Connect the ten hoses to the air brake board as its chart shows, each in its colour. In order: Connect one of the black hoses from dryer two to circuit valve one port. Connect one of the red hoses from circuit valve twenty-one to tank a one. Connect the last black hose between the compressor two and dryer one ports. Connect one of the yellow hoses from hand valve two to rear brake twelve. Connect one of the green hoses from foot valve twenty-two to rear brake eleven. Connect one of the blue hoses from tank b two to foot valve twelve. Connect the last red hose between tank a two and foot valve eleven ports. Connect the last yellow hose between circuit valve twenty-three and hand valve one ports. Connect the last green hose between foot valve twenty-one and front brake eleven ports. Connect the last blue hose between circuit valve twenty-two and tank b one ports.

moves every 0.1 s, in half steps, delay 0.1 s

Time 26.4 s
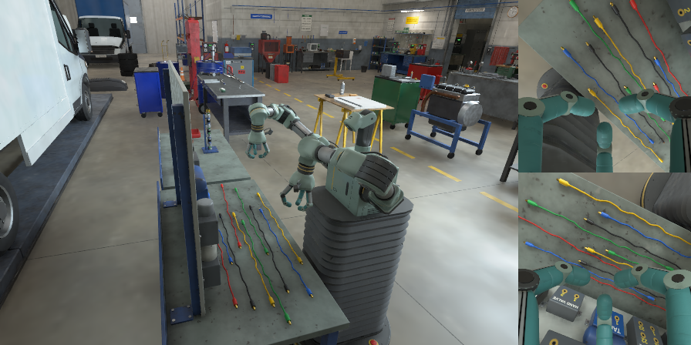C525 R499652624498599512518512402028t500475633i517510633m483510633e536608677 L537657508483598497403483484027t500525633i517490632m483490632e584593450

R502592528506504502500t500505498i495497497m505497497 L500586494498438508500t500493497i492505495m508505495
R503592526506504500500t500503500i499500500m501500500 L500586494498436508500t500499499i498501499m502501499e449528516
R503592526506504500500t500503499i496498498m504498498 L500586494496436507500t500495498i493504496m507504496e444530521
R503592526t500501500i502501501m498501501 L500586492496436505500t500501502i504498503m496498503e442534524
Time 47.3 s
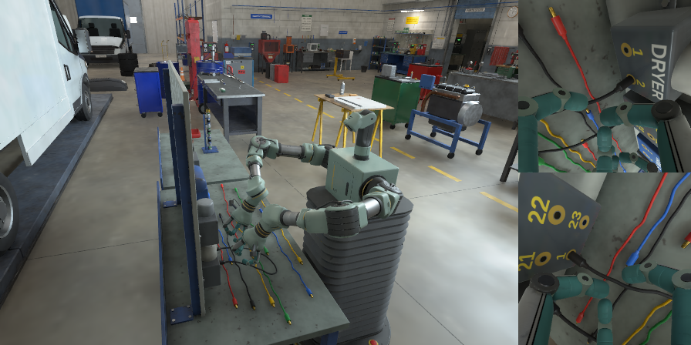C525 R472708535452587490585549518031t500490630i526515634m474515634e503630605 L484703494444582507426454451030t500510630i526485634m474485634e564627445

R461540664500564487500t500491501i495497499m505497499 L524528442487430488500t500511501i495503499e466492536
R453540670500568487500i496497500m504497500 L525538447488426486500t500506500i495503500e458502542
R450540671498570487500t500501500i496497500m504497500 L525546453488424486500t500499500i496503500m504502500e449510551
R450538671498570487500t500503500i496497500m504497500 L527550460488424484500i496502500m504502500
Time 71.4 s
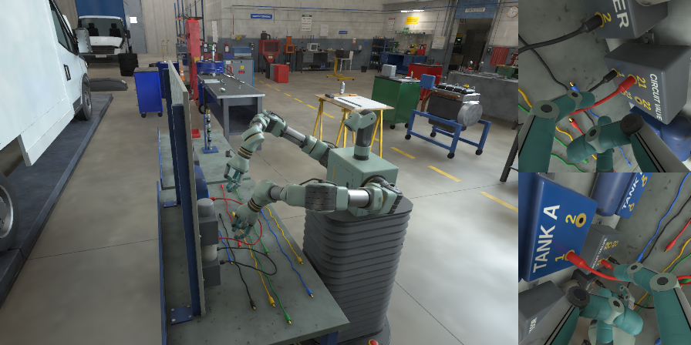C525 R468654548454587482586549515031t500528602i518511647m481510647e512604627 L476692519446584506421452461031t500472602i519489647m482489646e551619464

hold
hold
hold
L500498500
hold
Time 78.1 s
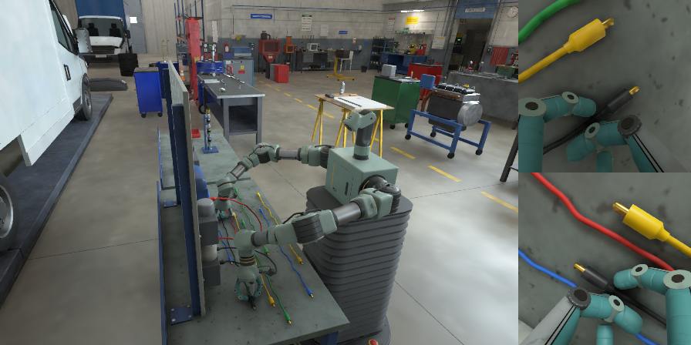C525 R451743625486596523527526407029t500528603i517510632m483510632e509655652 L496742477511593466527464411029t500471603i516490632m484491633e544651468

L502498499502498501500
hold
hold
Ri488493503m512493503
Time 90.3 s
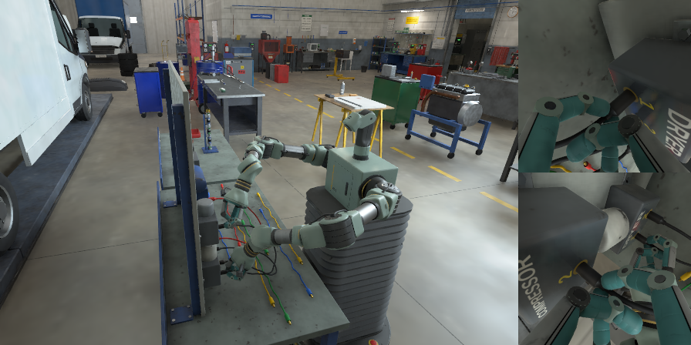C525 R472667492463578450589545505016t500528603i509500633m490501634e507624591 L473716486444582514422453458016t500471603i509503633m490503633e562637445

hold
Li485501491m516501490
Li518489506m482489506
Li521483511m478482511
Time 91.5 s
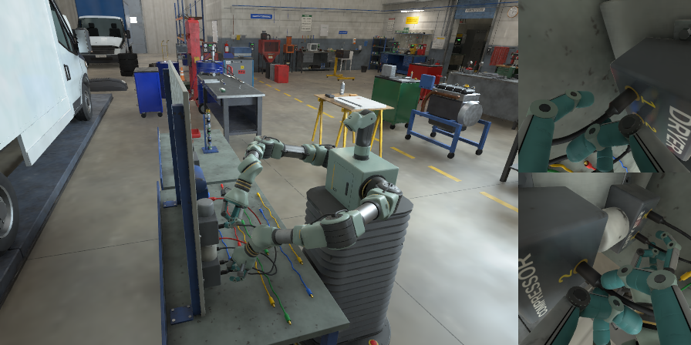C525 R472667491463578450589545505016t500528603i509499633m490500633e507624590 L474716486444581514422453458033t500471603i519489646m480489646e562637445

hold
Ri513507504m488507503
Ri522516511m479515510
Ri522519511m478518511
Ri512511508m489510508
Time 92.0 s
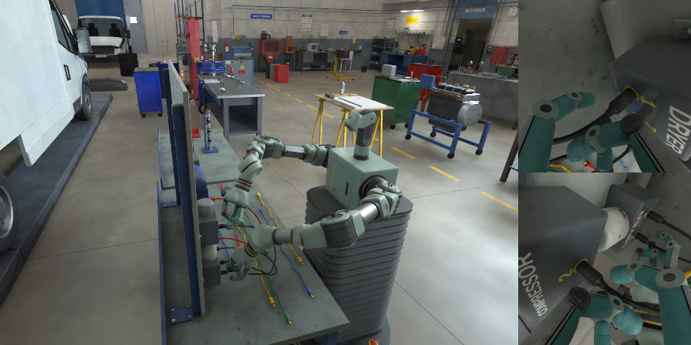C525 R472667492463578450589545505035t500528603i523509641m478509640e507624590 L474716486444581514422453458032t500471603i519489646m481489646e562637445

Ri497500504m503500504
Ri491495502m509495502
Ri490495501m510495501
Ri493497500
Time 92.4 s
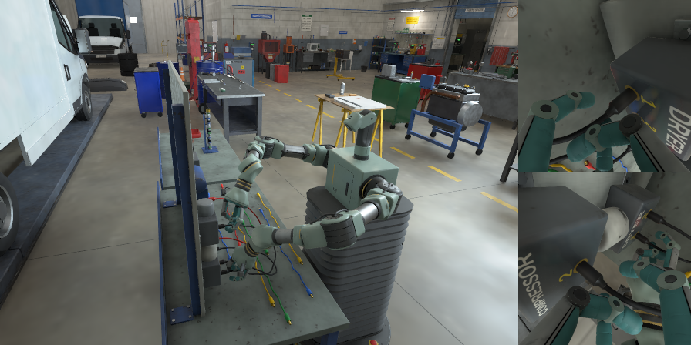C525 R472667492463578450589545505039t500528603i524513647m477513646e507624590 L474716486444581514422453458032t500471603i519489646m481489646e562637445

hold
hold
R506490508 L508488502
R510480516 L515478500
R521460527 L532460497
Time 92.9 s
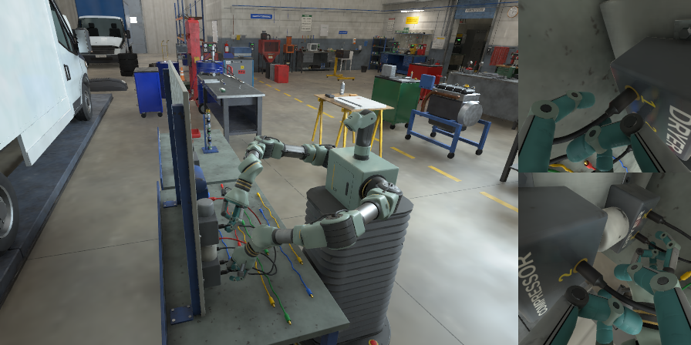C525 R472667492463578450589545505032t500528603i519510647m481511646e507624591 L474715486444581514422453458032t500471603i519489646m481489646e562637445

R534448540 L548446494e534460479
R545446558500504500500 L563440486e549456469
R550454570502506499500 L570446477
R539470572502510499500 L561462472
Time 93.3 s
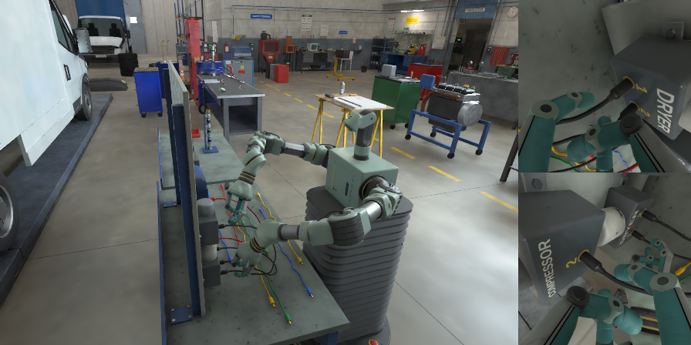C525 R476661497463578450589546505031t500528603i519510647m481511646e507619596 L480709484443581514422453458032t500471603i519489646m481489646e568631441

R525486562504510499500 L544476472
R513496541502508499500 L525490480
L512494489
hold
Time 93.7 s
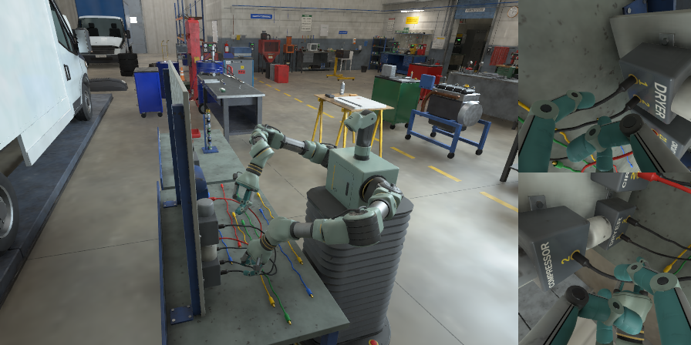C525 R481657507460579453589545501031t500528603i519510647m481511646e507615604 L488704480443581514422453458032t500472603i519489646m481489646e576628436

hold
hold
hold
hold
R502500521502504501500t500477520i512507490m488507490 L508500494500498500500t500523520i512493490m488493490
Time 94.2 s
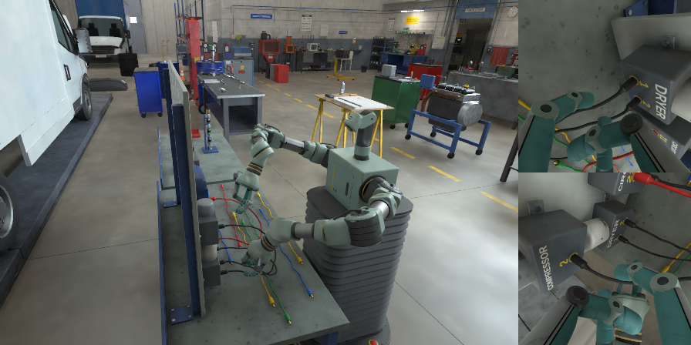C525 R481657508460579454589545500031t500528603i519510647m481511646e507614605 L489704479444581514422453458032t500471603i519489646m481489646e577628436

R501502544504510499500t500452530i509506486m491505487e503486526 L515500486498494499500t500548530i509495486m491495486
R500502588507520498500m493504489e502482555 L527504475497486497500
R501502621508528494500i498499495m503499495e505476579 L535508469495476494500i498501495m503502495
R497504654511536493500i494496498m506496498 L540514470494466492500i494503499m506503499
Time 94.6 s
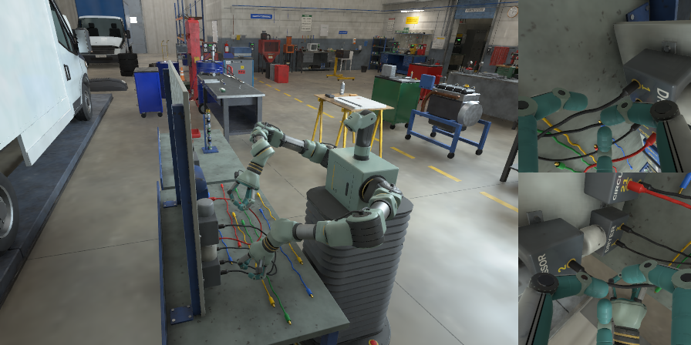C525 R481658513459580457589545497032t500488630i526515634m474515634e508612609 L490704477444582512423453456032t500511630i526485634m474485634e578628435

R493506667511542493500m505497499 L543518475493458489500m506504500
R489514672511544491500i495497500m505497500 L540522485491452487500i495503500m505503500
R488522672511546491500i496498500m504498500 L538526493493446483500i495503500m504503500
R486536669512546489500t500501499i498499499m503499499 L536530498493444481500t500496497i494503496m506503496e448496534
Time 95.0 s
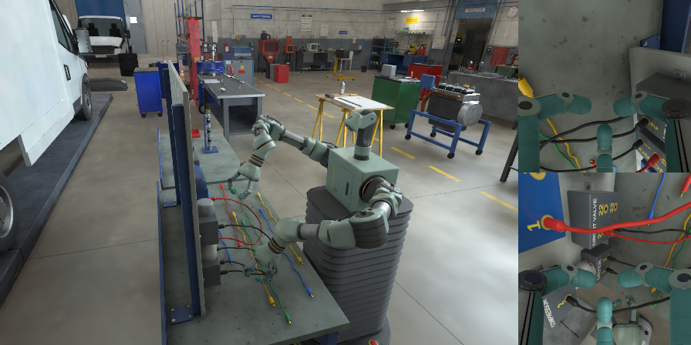C525 R480659538454584471589542480029t500480633i520512632m480512633e510609626 L497707472447585498431456442028t500520633i520488633m480489633e579628434

R485552665512546489500t500508495i490494493m510494493 L535532502495442482500t500499500i498501500m502501500e442494541
R486570657510546488500t500501499i496498498m504498498 L534534504495442482500t500497498i494504496m507504496
R487586647510546488500t500505497i491495495m509495495 L534534504498440480500t500502501i501500501m499499501
R490602637508546486500t500496503i504502504m496502504 L532534504499442481500t500502501
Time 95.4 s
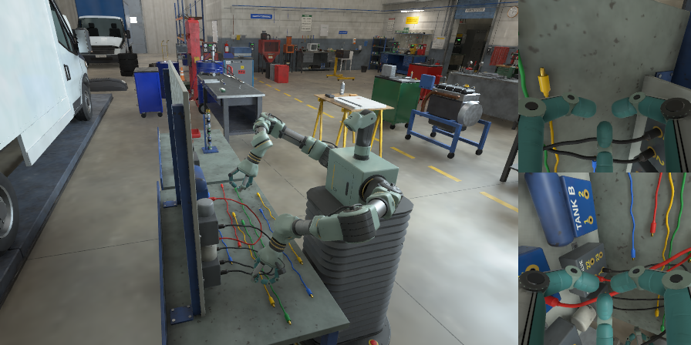C525 R477667565454588487583538460014t500485630i513508629m487507629e512611643 L503713471460589480448460424019t500517631i515491631m485491631e572627440

R490612629508548486500 L530534503499442481500i503498502m497498502
R488620622508548486500 L528534504501444482500
R487626617507548485500e502564542 L527536506503444482500
R487630613505548485500e502570540 L527536508505444483500
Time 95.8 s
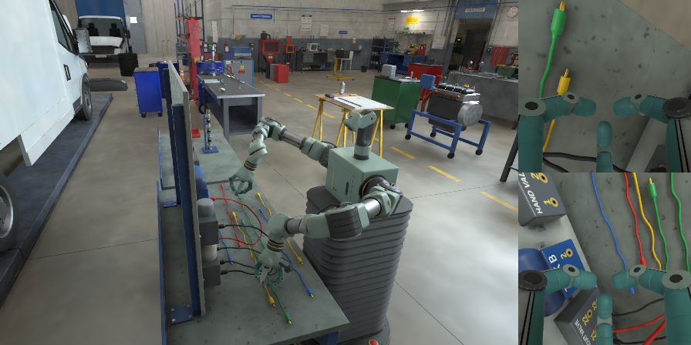C525 R475684587460591503573534441021t500481632i516509632m484509632e513620654 L508719471478593470471464411022t500519632i517490632m484490632e564630445

R487632611504550487500 L526536512507444483500
R485632610502550486500 L522534517509444484500
R485632610502550486500 L518534522509444484500
R484628608500546485500 L514532529508448486500
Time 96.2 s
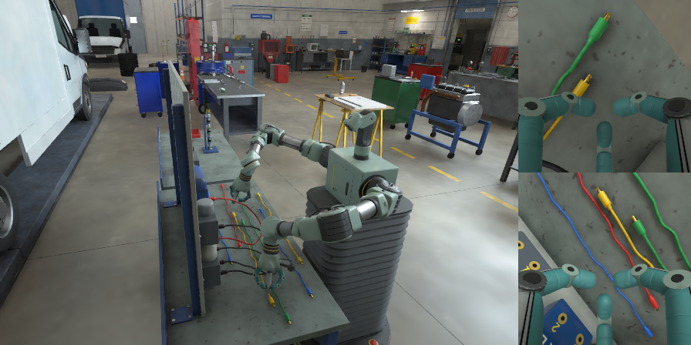C525 R473706606470594515557530424022t500481633i517509632m483509633e514632661 L512725473496595469497469405022t500519632i517490632m484490632e559635449

R486618602500542487500 L507528538510452488500
R489594584499532489500 L504522537507464492500
R493568563500522494500 L501514532506476494500
R498536535 L500506521503488497500
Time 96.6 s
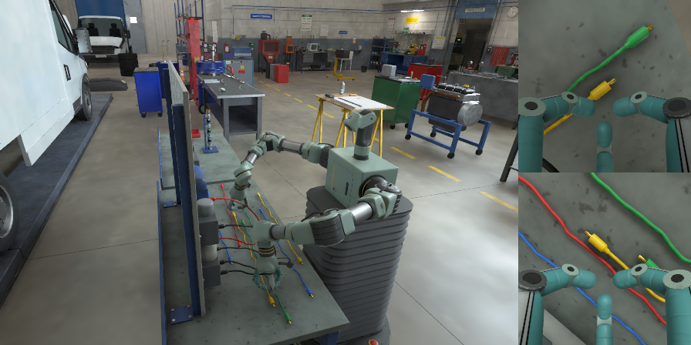C525 R470726623482596521539526412023t500481633i517509632m483509633e516644666 L514730478511596475521473406022t500519632i517490632m484490632e555641452

L501502511502494499500
hold
L502498499
hold
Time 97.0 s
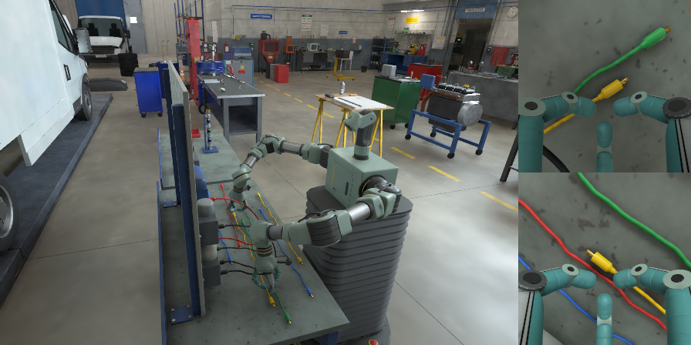C525 R470731627484596521535526410023t500481633i517509632m483509633e517647668 L514732481514596477526474407022t500519632i517490632m484490632e554643454

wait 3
R504496495 L503498497
R502496494
hold
L503498497
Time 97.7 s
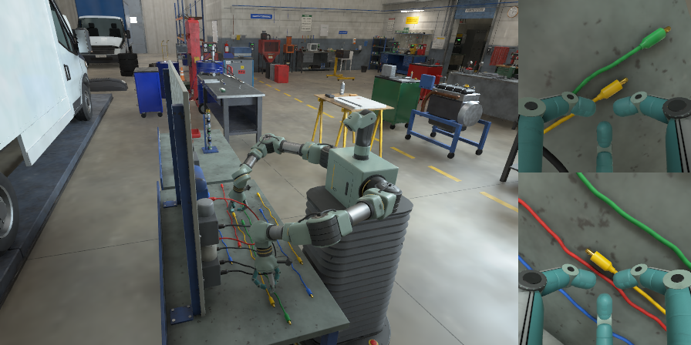C525 R470731627484596521536526410023t500481633i517509632m483509633e517647667 L514732481514596477526474407022t500519632i517490632m484490632e554643454

hold
hold
hold
Lt500493506
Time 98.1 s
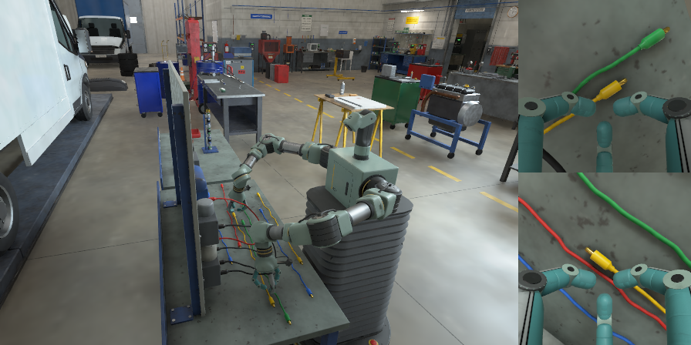C525 R470731626484596521536526410023t500481633i517509632m483509633e517647667 L514732481514596477526474407022t500519632i517490632m484490632e554643453

Lt500480503
Lt500474493
Lt500469475
Lt500472470
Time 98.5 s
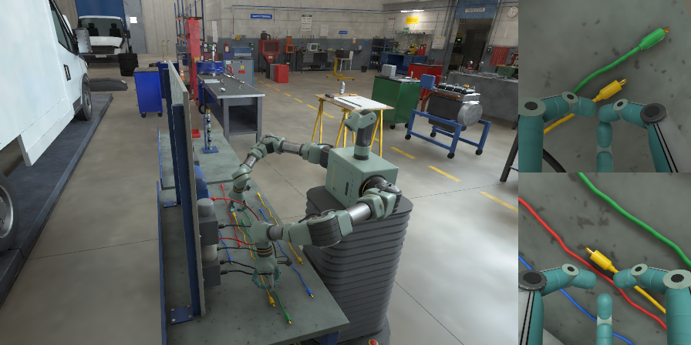C525 R470731626484596521536526410023t500481633i517509632m483509633e517647667 L514732481514596477526474407012t500496631i517490632m484490632e554643453

Lt500481477
Lt500491488
hold
hold
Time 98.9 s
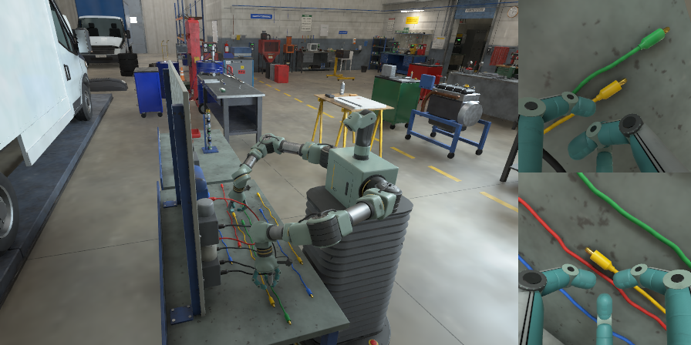C525 R470731627484596521536526410023t500481633i517509632m483509633e517647667 L514732481514596477526474407028t500472603i517490632m484490632e554643453

Rt500513506
Rt500522500
Rt500528488
Rt500530473
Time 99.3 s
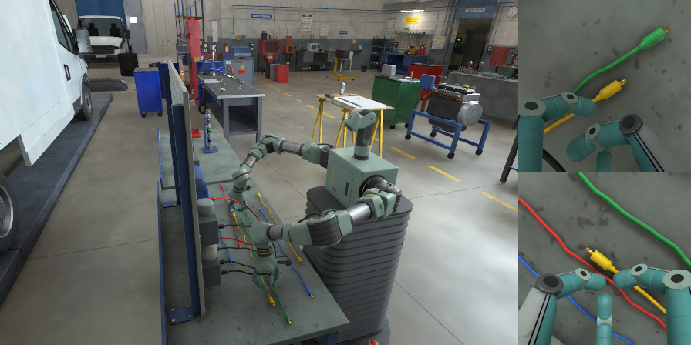C525 R470731627484596521536526410011t500497635i517509632m483509633e517647667 L514732481514596477526474407029t500472602i517490632m484490632e554643453

Rt500526471
Rt500516480
hold
hold
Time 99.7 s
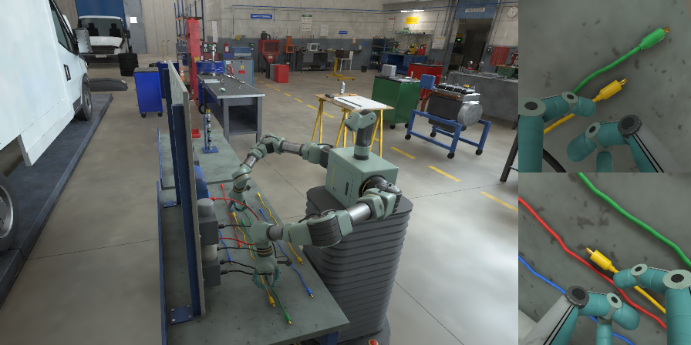C525 R470731627484596521535526410028t500527604i517509632m483509633e517647667 L514732481514596477526474407028t500472603i517490632m484490632e554643453

hold
R501512502499506504500 L502512499
R501526504498512508500 L504526499
R500546508497516511500e502528501 L506546500e489530507
R499554510497518511500e501534498 L506554500
